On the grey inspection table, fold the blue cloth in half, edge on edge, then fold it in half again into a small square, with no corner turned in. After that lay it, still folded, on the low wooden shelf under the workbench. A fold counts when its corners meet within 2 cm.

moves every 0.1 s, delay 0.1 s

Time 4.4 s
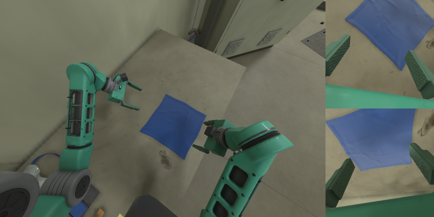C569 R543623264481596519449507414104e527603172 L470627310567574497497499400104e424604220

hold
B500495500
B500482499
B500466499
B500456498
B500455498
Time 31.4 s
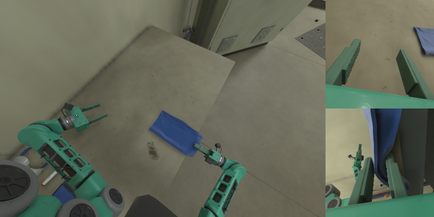C569 R545673258416510554509599495022e533627168 L418637301562550560569499428066e449619202

L499501500500499501500
hold
hold
R502500499
R504500497
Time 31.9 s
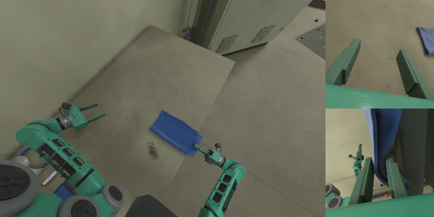C569 R545673258416510554509599495022e533627168 L418637301561551561570500429066e450620202

R506500496
R506500496
R505500497
R504500498
R502500499
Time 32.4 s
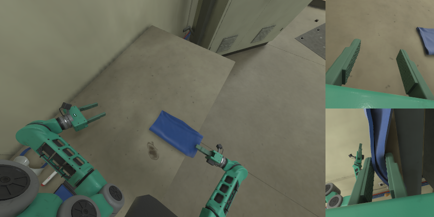C569 R547673256416510554509599495022e534626168 L418637301561551561570500429066e450620202

hold
hold
R500499500
R501498499500500500490
R501497499500500500490
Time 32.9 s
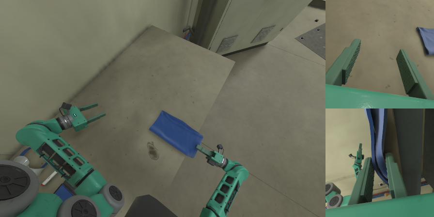C569 R548672256416510554509599495022e534626168 L418637301561551561570500429066e450620202

R501497499500500500490
hold
R500499500500500500491
R500500500500500500494
R500500500500500500494
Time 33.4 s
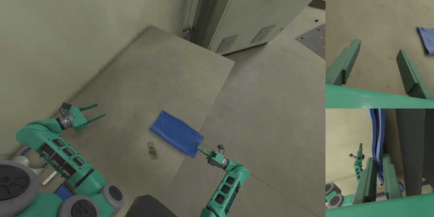C569 R548671256416510554509599495013e533626168 L418637301561551561570500429066e450620202

R500500500500500500494
R500500500500500500495
R500500500500500500495
R500500500500500500495
hold
hold
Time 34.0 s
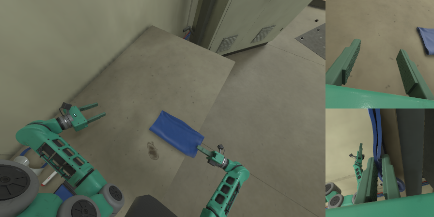C569 R548671256416510554509599494010e533626168 L418637301561551561570500429066e450620202

hold
R498491501498501497500
R496481503495501493500
R492472506491501486500
R488468508487500480500
R485468510485500477500
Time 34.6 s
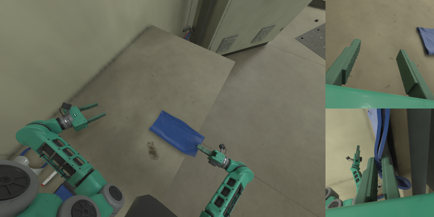C569 R547665257418522554518598488010e529626164 L418637301561551561570500429066e450620202

R483471512483500476500
R480475513483500476500
R478478515483500475500
R476483516484500475500
R475487518484500475500
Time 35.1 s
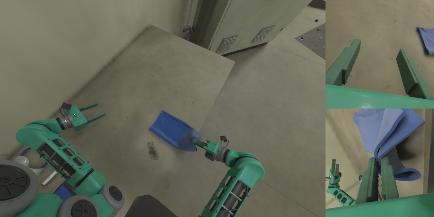C569 R538652263437566541555575463008e523621160 L418637301561551561570500429066e450620202

R473492519484500475500
R472494520483500475500
R471498520483500475500e501491538
R471501520484500476500e496488542
R470506520484500476500e490485546 Le499502501
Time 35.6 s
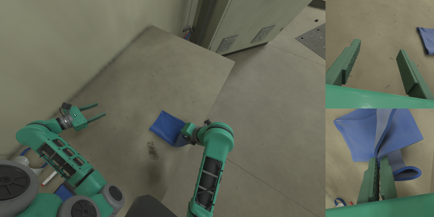C569 R524648272472594518579533448005e525617172 L418637301561551561570500429066e450620202

R470508520484500475490e484480549
R470512520483500475500e478480551
R471513520484500476500
R473517518485500477500
R476517515487500479500
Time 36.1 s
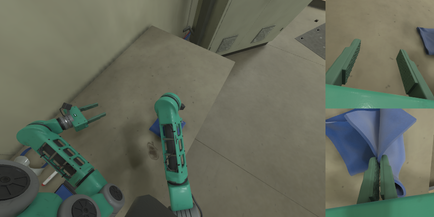C569 R508654282517598487581478446005e513606201 L418638301561551561570500429066e450620202

R479517513489500482500
R481518512491500487500
R482520512493500490500
R484520511495500492500
R485520511
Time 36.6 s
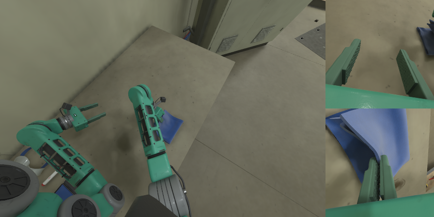C569 R498663289542586471571449452004e501594220 L418638301561551561570500429066e450620202

R488519509
R493513505
hold
hold
hold
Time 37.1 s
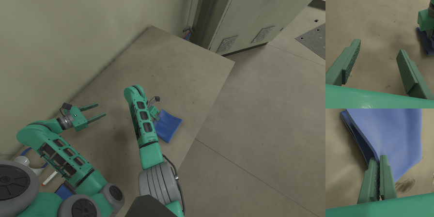C569 R494668292544585471570447452004e498591224 L418638301561551561570500429066e450620202

hold
hold
hold
R501501499
hold
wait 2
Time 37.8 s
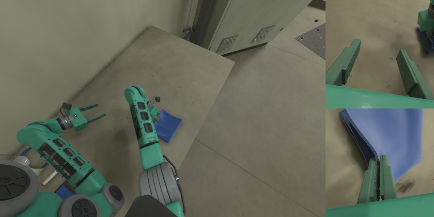C569 R494669292544585471570447452004e498591224 L418638301561551561570500429066e450620202

R499500500500500500519
hold
R499500501
hold
hold
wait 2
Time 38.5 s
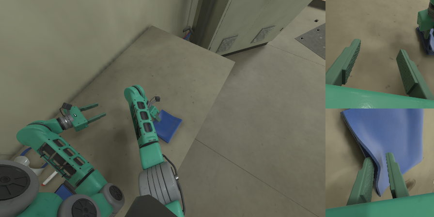C569 R494669292544585471571447452023e498591225 L418638301561551561570500429066e450620202

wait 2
R499500500
R499500501
R492491506502500503500
R483478512505499508500
R484472512508499512500e508513484
R495476504509499514500 Le499503501
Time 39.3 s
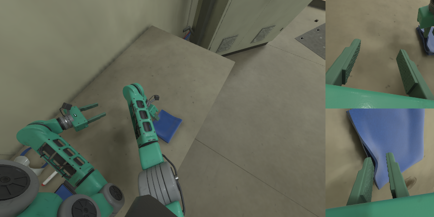C569 R491665294540588473573452451023e498590224 L418638301561551561570500429066e450620202

R506481497509499515500
R511481494510499516503 L503500499
R518480491511499518503 L515500500500501500500
R525480486513499521509 L528501499
R535482480514499523500 L546503496500502500500
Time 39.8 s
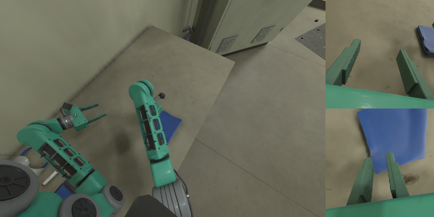C569 R493653293512599493584486447023e512606205 L421638301562551560570500428066e451620198

R543484475515499525515 L560504494500503500500
R546489472515499524500 L566505493500503501500
R548493472514499524500 L567506493500503501500
R548499471513499523507 L565507491500503501500
R548502473513500522500e511521459 L562507492500504501500e461487472
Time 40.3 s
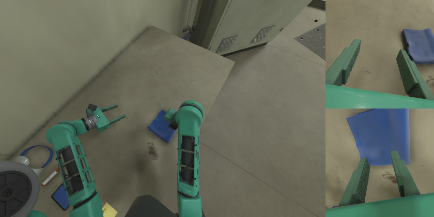C569 R512646282475596515582529450039e523616183 L447640299564552557566500425066e444611177

R547506473513500522507 L560508491500504501500
R547511473514499523500 L560511491500503501500
R548516472515499525500e501504484 L562512489500504501500e419508518
R546522473516499527500e505507490 L560515487500505501500e456508517
R542526477516499528500e504505497 L556517488500506501500e452517541
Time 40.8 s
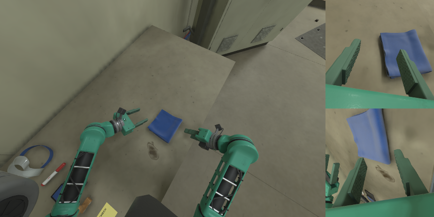C569 R536649269441572535562569463050e527622167 L477644295567553552561500421066e409608171

R534529482517499528500e517507508 L550520487499505502500e473511527
R525531486516498529500 L543521487499506501500
R514529493516499528500 L533522488499506501500
R505527499514499526500 L526524491499506502500
R494524505509499517500 L517526492499507502500
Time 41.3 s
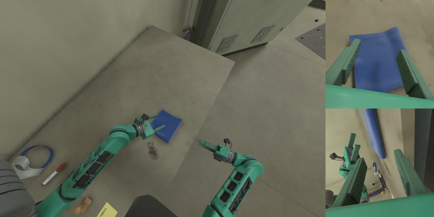C569 R551664260415525547521597488050e535625170 L500654289571555544552500415066e394614189

R488519508504499507500 L510526494499507501500
R490512507e501500504 L505519497499505500500e506511503
R495506502e499501501 Le504507501
hold
hold
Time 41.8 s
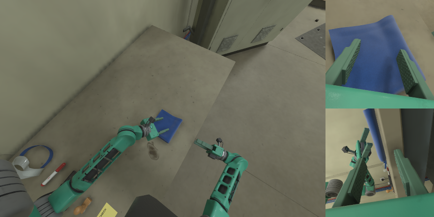C569 R548671262412507547506600497050e540625176 L505663286574556537545500410066e396618193

hold
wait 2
L500503500
L500506500
L501509500
L501508500
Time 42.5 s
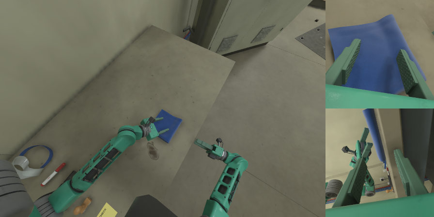C569 R548671262412507547506600496050e540625175 L505665286574557537545500411066e396619193

L501508500
L500508500
L500508500
L501508500
L501508500
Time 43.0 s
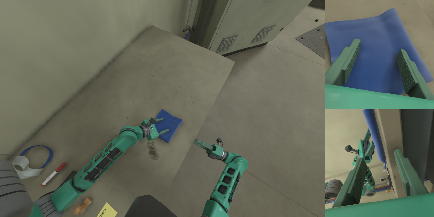C569 R548671262412507547506600496050e540625175 L505669286574557537545500410066e396619193

L500508500
L499505500500500501500
L499503499500501501500
L501502498499506502500
L502503497499512502500
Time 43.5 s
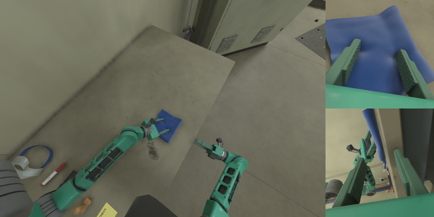C569 R548671262412507547506600496050e540625175 L506670287574556537544500410066e396619194

L504503496499516502500
L504503495500519501500
L504503494500520500500
L504503494499521500500
L504502494499521501500
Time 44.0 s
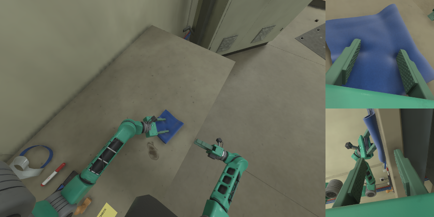C569 R548671262412507547506600496050e540625175 L507670285580557517520501402066e405623196

L504502494500521501500
L504502493500521501500
L504502493499521501500
L504502493499521502500
L505502493500521502500
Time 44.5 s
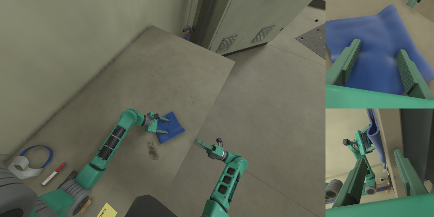C569 R548671262412507547506600496050e540625175 L510670282581557486483500401066e416628209

L505502493501520505500
L504503493502520507500
L504503494503519508500
L504503494504519508500
L505503493504519508500
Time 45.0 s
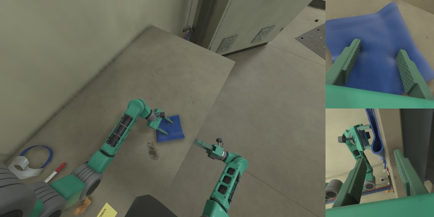C569 R548671262412507547506600496050e540625175 L512671280567565464452500412066e423629222

L505504493505519508500
L505504493505519507500
L504504493506519507500
L504504493506519507500
L504504493506518506500
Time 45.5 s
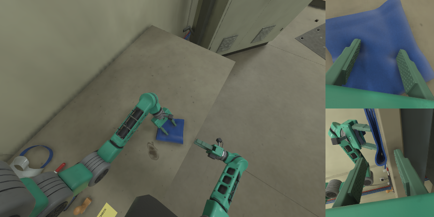C569 R548671262412507547506600496050e540625175 L515671277548574453429500429066e429629231

L505504493506518506500
L505505493507519505500
L506505493508519505500
L505505493508519504500
L505505493508519504500
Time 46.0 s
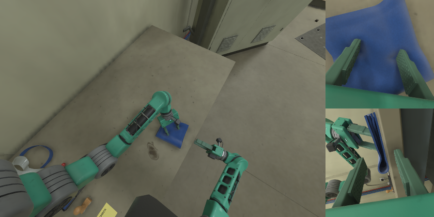C569 R548671262412507547506600496050e540625175 L517672275526583450411500454066e436626237

L505506493508519504500
L505506493508518503500
L506506493508518502500
L505506493508519502500
L506506493508519501500
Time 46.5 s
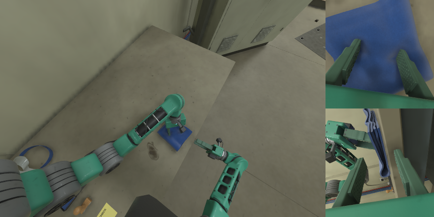C569 R548671262412507547506600496050e540625175 L521672272506590458401500486066e444624240

L506506493509519501500
L508507492508518500500
L514507489506513500500
L520506486503507500500
L525507484
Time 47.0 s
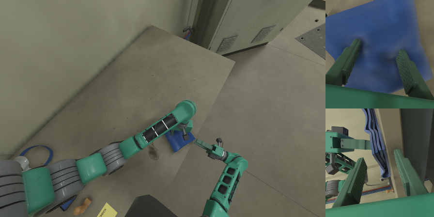C569 R548671262412507547506600496050e540625175 L526673269496595469401500513065e449623239

L526507484
L522507487
L516507490
L508507493
hold
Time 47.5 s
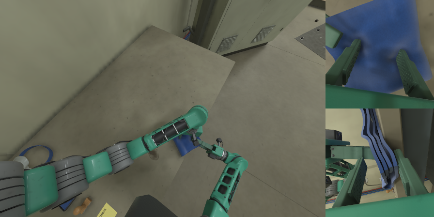C569 R548671262412507547506600496050e540625175 L537673264496595470401500514065e456621240

hold
hold
R500501499500500500460 L495492497498496499500
R500502499500500500460 L492477498496490498500
R499502499500500500460 L487471501494481495500
R499502500 L484472504491473492500
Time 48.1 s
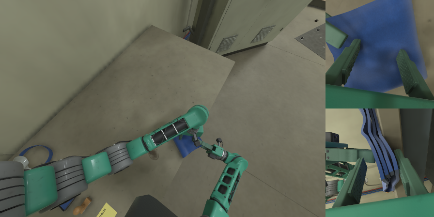C569 R548671262412507547506600496050e540625176 L536667263501594467400502505066e451621240

L479477505489468491500
R499502500500500500460 L475479506489467491500
R500502500500500500460 L470480507489467491500
R500502500 L465481508489467491500
L459482509489467490500
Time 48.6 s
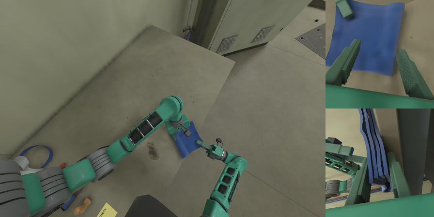C569 R548672262412507547506600497018e541625176 L524656266535585461413514452066e430625229

L453483511489467490500
L447485512489467491500
L442487514489467491500
L438489515489468491500
Re500499500 L436490515489469491500e506485438
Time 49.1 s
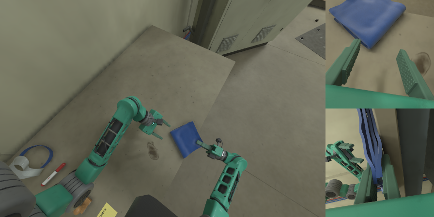C569 R548672262412507547506600497010e541625176 L502649271564572473450513414066e415623208

L435491515490470491500e524484446
L438493515491473492500e536485460
Re500497500 L450496512493479494500e537492478
Re500497500 L465498509496486496500e529499491
Re500504500 L480500505498493499500
